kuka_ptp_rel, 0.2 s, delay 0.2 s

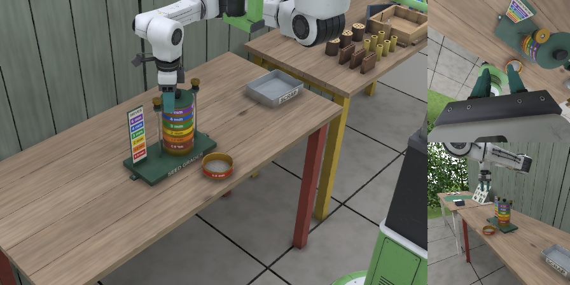R joints 11 79 -87 113 -99 97 55, 605 283 313, 0 0 -100, 71 -70 0, 38. Torso joints 573. Base. Camera -408 1129 1201, 55 -56 -62, -71 -71 1

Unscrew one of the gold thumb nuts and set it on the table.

PTP_REL {A1 1.30, A2 -0.08, A3 0.29, A4 -2.90, A5 -0.36, A6 -0.07, A7 4.16}
